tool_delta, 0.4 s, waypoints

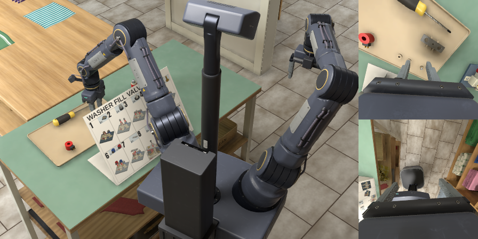R 428 1019 1289, 0 100 0, 86 0 -51, 110. L -380 1290 1460, 0 100 0, 36 0 93, 42. Base. Camera 1383, -2 68 73, 100 2 0

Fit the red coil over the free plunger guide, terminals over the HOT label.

R500500500500500500500 L542357514500500467500 B500500500
